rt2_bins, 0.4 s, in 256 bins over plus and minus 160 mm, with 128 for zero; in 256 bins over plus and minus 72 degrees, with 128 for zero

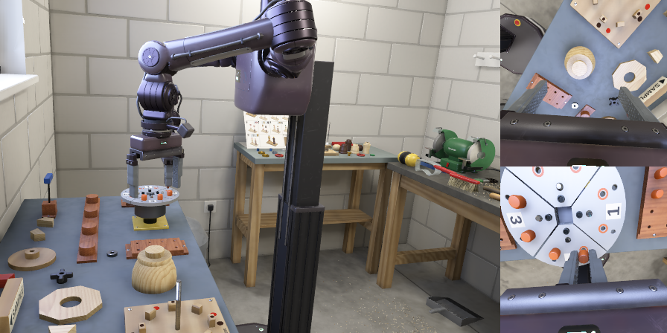R 356 -45 137, 0 0 -100, 0 -100 0, 16. L 439 381 253, 0 0 -100, 84 54 0, 110. Base. Camera 538 1333 552, -31 -92 -25, -95 30 7

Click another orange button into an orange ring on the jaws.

0 128 128 120 128 128 128 255 128 128 128 128 128 128 0 128 128 128
